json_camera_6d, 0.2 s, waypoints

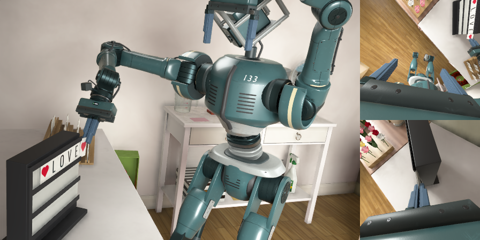R -277 57 1208, -23 90 -37, -97 -17 19, 2. L 118 -195 1011, -11 95 28, -79 -25 56, 110. Base. Camera 637, 11 -95 -28
{"right": {"position": [-0.277, 0.057, 1.208], "rotation": [-0.110, -0.403, -0.908, -0.966, -0.171, 0.193], "gripper": 0.002}, "left": {"position": [0.118, -0.195, 1.011], "rotation": [-0.607, 0.154, -0.780, -0.787, -0.255, 0.562], "gripper": 0.110}, "base": [0.000, 0.000, 0.000]}

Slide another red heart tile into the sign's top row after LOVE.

{"right": {"position": [-0.280, 0.055, 1.187], "rotation": [-0.146, -0.272, -0.951, -0.965, -0.174, 0.198], "gripper": 0.000}, "left": {"position": [0.118, -0.194, 1.011], "rotation": [-0.607, 0.154, -0.780, -0.787, -0.255, 0.562], "gripper": 0.110}, "base": [0.000, 0.000, 0.000]}
